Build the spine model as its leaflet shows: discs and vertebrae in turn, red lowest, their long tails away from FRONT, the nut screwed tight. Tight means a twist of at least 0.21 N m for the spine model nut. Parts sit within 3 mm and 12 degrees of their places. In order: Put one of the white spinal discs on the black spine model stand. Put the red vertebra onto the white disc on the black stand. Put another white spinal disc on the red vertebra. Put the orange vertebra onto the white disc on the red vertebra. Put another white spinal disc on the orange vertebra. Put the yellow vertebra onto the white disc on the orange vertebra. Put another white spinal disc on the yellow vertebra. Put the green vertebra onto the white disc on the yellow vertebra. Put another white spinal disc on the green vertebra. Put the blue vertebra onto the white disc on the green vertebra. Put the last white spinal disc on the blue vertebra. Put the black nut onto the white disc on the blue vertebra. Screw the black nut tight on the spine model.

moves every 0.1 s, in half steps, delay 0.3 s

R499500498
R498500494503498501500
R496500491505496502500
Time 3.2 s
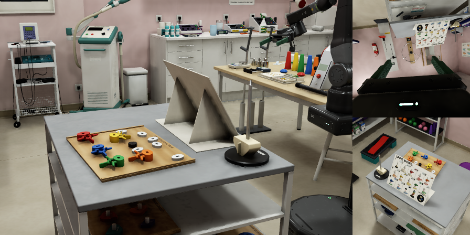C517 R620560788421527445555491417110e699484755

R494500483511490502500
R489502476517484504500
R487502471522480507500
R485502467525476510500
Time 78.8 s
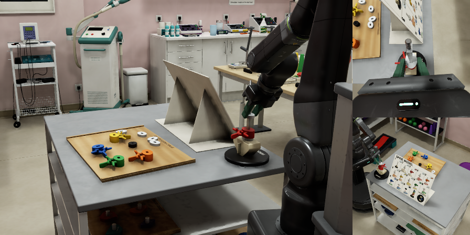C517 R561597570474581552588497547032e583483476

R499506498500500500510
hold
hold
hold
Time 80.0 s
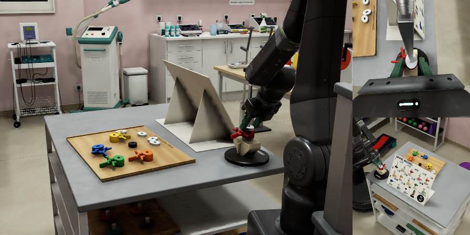C517 R561603570474581552588497547042e581483481

R488456451498480501500
R474460448498472501500
R457468454498466501500
R441478469498464501500
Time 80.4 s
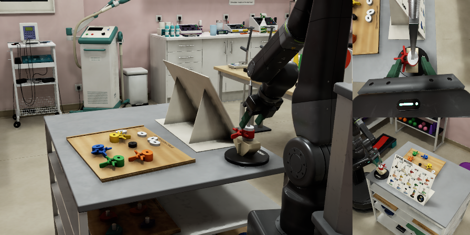C517 R561597564471581550585498552064e586483468

R430488479498464501500
R420496492501464502500
R413502501501462504500
R404506506500462504500
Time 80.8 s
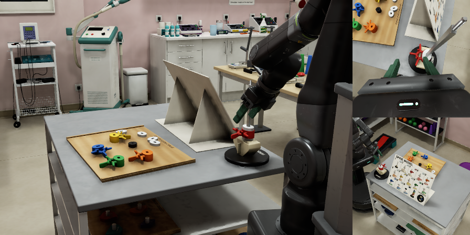C517 R550591555460582541570499572064e589483462

R397506511499464503500
R396508513499464503500
R395508511499462503500
R394510514500462500500
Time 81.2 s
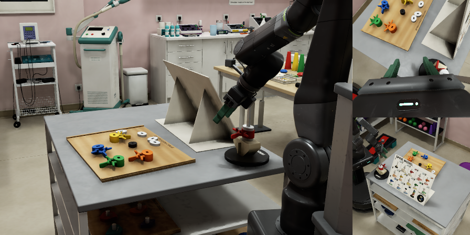C517 R531591555448581529547499588064e584483474

R394512514500464500500
R398516513498464501500
R402522513500464500500
R409532515500464500500
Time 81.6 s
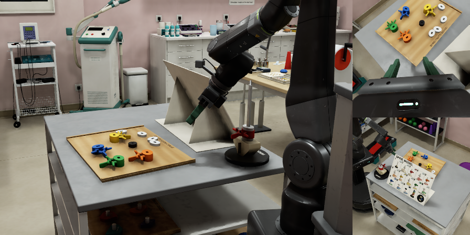C517 R508593558443581513521499598064e571485489

R418544514500464500500
R433558514500468500500
R450566510501474502500
R472558506499482503500
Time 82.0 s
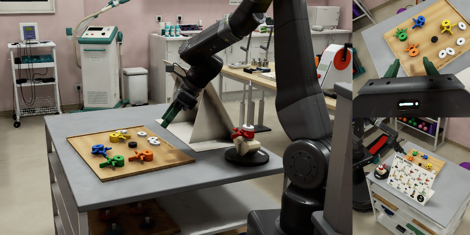C517 R487599561442581496494500600064e556492504

R490540502
R500522500501498502500
R501512497
R502504499
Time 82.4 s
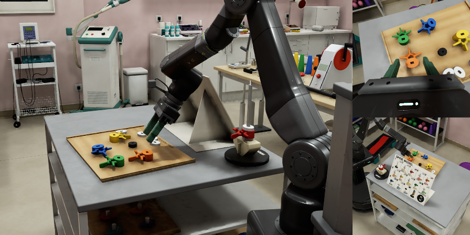C517 R477612564443581486476501597064e546500515

hold
hold
hold
hold
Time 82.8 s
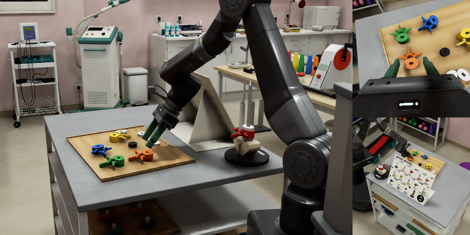C517 R477615564443581486476500597064e545500516

hold
R503496497
hold
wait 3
R504498499
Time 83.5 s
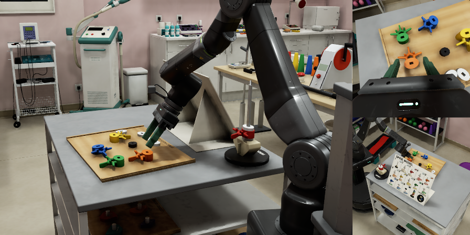C517 R477615564443581486476500597064e545500516

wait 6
R501512497500498500500
R501526497500496500500
R501538497
R501546497500498500500
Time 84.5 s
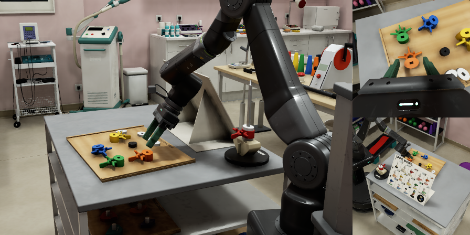C517 R477616563443581485476500597064e545501516

R501536497
R504522499
hold
hold
